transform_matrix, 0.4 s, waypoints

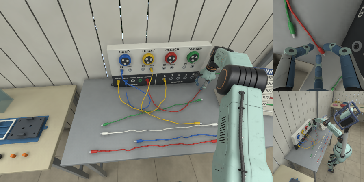R 594 -308 56, 0 -1 -100, 94 -35 1, 30, tips 0 -23 147, 20 11 146, -20 12 147. Base. Head -6 49. Camera 50 202 676, 66 -7 -75, -10 -99 0
matrix: 0.352 0.936 0.004 0.594 0.936 -0.352 -0.007 -0.308 -0.005 0.006 -1.000 0.056; gripper: 0.030; thumb: 0.000 -0.023 0.147; index: 0.020 0.011 0.146; middle: -0.020 0.012 0.147
base: 0.000 0.000 0.000
head: -0.102 0.851

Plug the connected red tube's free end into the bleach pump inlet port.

matrix: 0.271 0.963 0.003 0.581 0.963 -0.271 -0.005 -0.314 -0.004 0.005 -1.000 0.017
